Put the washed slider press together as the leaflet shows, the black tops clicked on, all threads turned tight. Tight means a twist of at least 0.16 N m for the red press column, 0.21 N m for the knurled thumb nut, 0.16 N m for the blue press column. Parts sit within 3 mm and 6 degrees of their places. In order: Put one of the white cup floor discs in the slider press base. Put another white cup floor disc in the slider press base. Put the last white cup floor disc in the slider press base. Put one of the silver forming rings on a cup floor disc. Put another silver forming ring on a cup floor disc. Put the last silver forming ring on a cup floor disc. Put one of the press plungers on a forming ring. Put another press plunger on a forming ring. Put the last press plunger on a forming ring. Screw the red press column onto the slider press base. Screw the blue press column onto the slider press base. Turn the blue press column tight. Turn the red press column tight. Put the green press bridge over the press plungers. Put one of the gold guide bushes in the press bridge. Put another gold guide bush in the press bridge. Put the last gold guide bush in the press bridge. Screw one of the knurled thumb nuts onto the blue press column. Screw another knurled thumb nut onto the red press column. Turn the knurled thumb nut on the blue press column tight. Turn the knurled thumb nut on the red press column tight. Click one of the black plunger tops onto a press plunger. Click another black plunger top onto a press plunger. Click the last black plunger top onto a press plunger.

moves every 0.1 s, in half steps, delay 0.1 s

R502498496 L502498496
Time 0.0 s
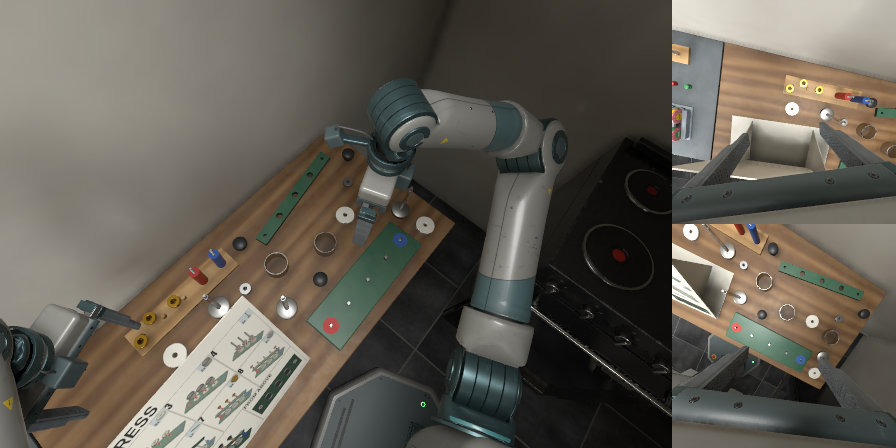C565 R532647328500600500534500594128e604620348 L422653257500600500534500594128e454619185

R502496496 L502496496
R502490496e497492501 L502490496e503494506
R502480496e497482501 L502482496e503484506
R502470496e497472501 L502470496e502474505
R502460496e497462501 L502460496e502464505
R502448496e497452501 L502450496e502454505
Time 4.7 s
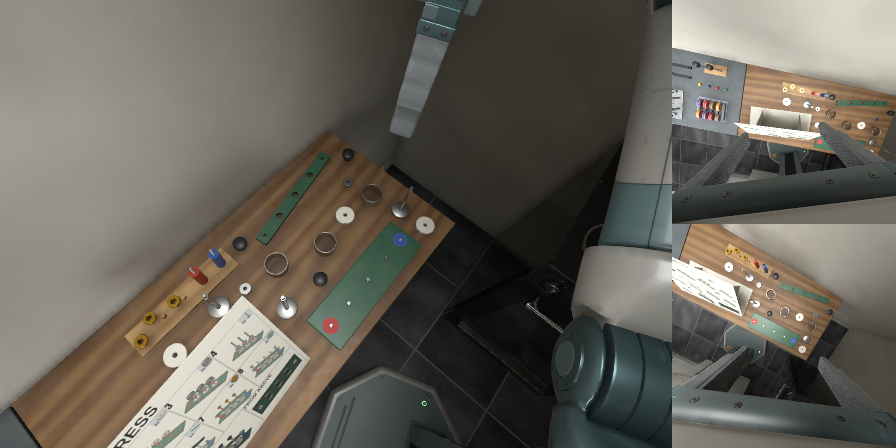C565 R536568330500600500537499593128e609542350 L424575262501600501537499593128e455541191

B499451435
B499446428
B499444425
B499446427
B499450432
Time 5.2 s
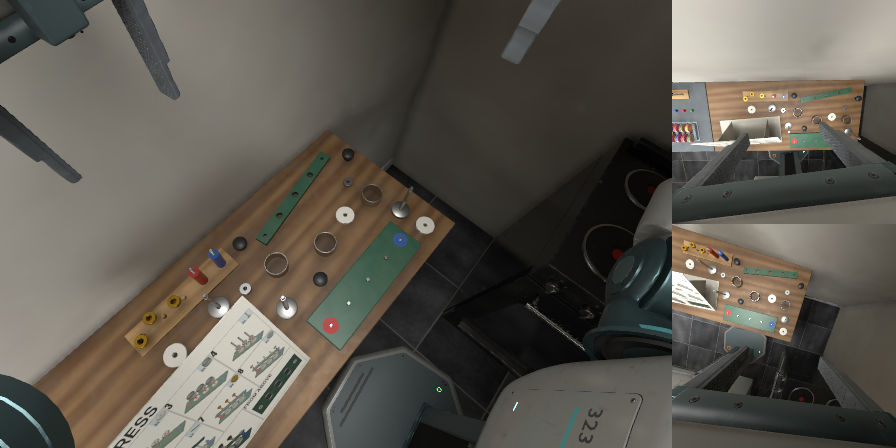C565 R580570362500600499557501582128e655542361 L457576321500600499557500582128e469541241

B500458442
B500467455
B500478470
hold
hold
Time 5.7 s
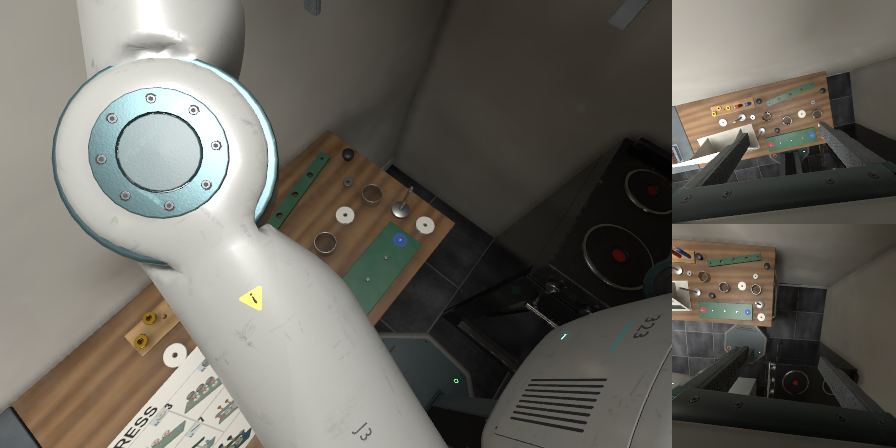C565 R621569376499600500571501570128e693541362 L491575359500600499571501570128e487541279

hold
hold
hold
hold
hold
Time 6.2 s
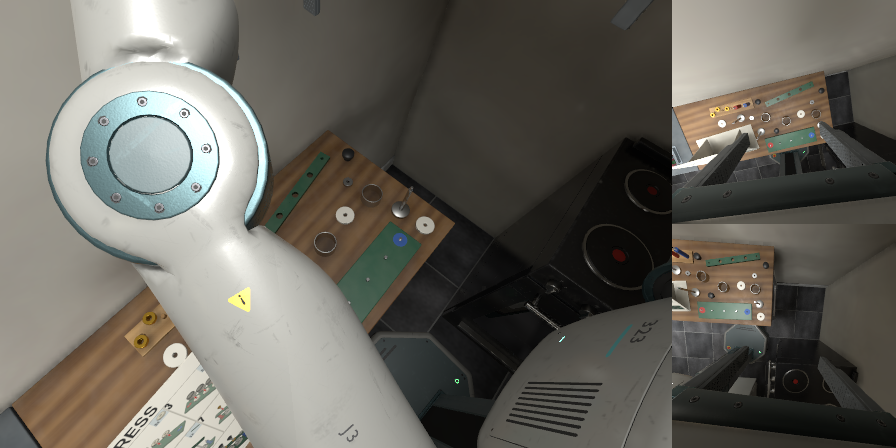C565 R619569374500600500572500570128e694542362 L490575358500600500571500570128e488541280

hold
hold
hold
hold
hold
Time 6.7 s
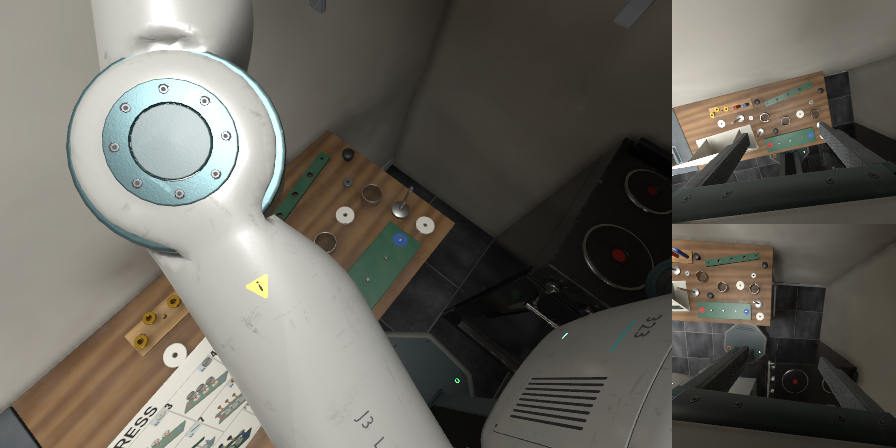C565 R620569375500600500572500570128e694541362 L491575359500600500571500570128e488541280

hold
hold
E508502
E530506
L496498492 E562514
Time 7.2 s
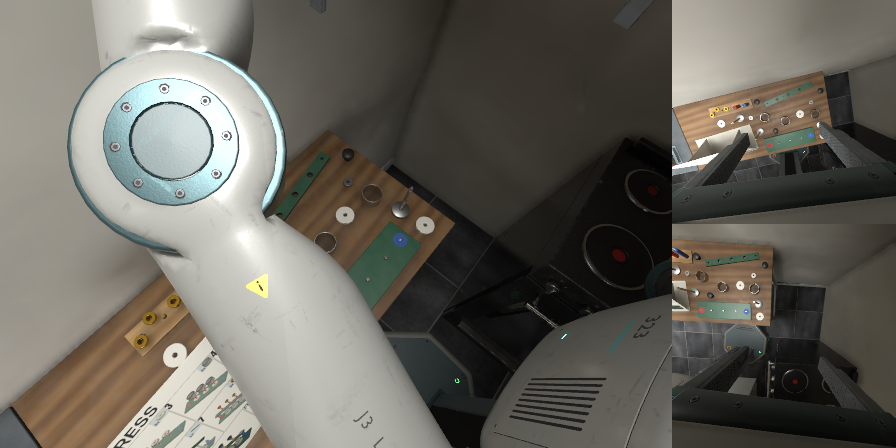C565 R621569376500600500572500570128e694542362 L492575359500600500572500570128e488541280

E597521
E625528
E641531
E642531
E627528
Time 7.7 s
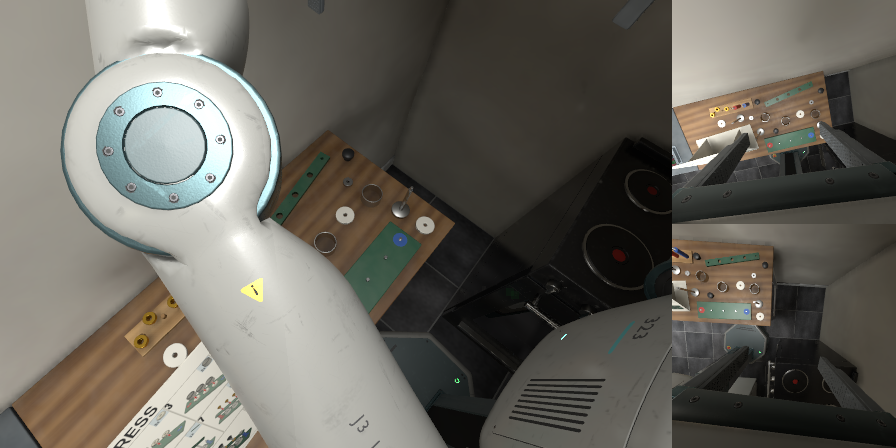C565 R620569375500600500572500570128e694542362 L491575359500600500571500570128e488541280

E598521
E561513
hold
hold
hold
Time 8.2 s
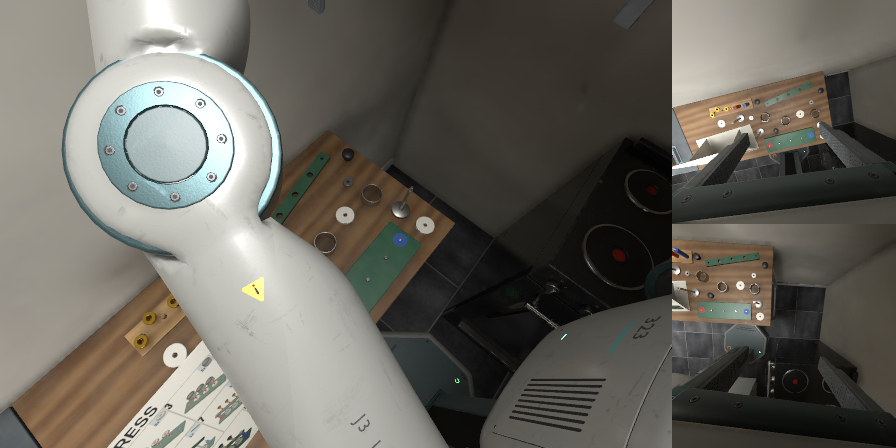C565 R620569375500600500572500570128e694542362 L491575359500600500571500570128e488541280

hold
hold
hold
R489512493 L493514484500490500500e485504490
R476532491500500500495e484516521 L483532471500480500495e461506470
R453562488e472532535 L468560449500462500500e428504441
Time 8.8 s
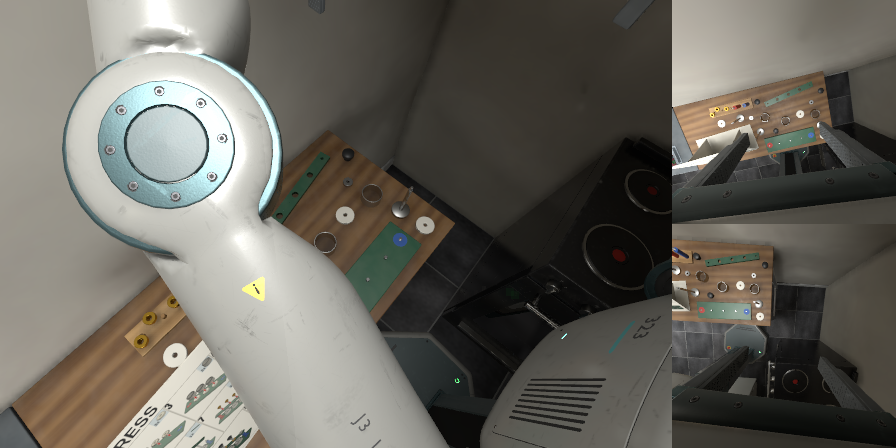C565 R620569375500600500572500570128e694542362 L491576359500600500571500570128e488541280

R434586483500500500496e462542546 L452584431500448500496e412500418
R422604481 L444602417502438499500e400510406
R416614480500500500497 L441610412501432497497e403524407
R416616480 L441612409501430497500
R416616480501500502496 L444610410499430498496
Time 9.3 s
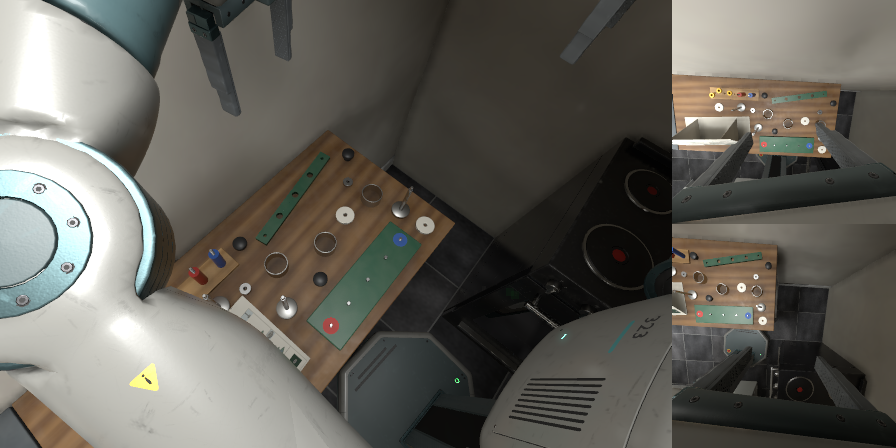C565 R608585374501600500572500570116e688547369 L483591347499600500545500589116e471542264

R416618480 L444612410499430498500
R416618480499500503496 L442610411499432498496
R414618481e423494534 L442612411499430498500
R414616481499500503497e416496536 L441612412500430500497
R414616481e406512542 L442610411500430500500
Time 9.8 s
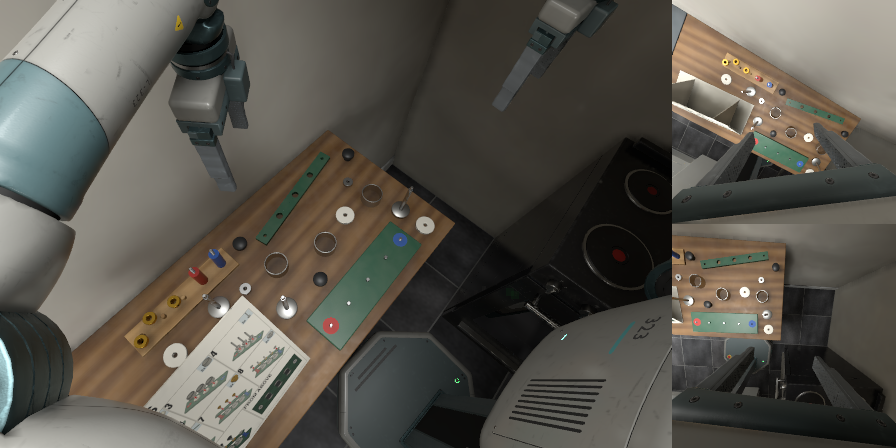C565 R592609370501600500572500570108e676546375 L471613331500600500499500600108e456551247

R414616481501500502496e401522545 L442610411500432500496
R414618481e393526543 L442610411500432500500
R414618481501500502496e388524539 L442612411500432500497
R414618481e383526534 L441612412500430500500
R414618481501500502497e381530531 L441610412502430499496
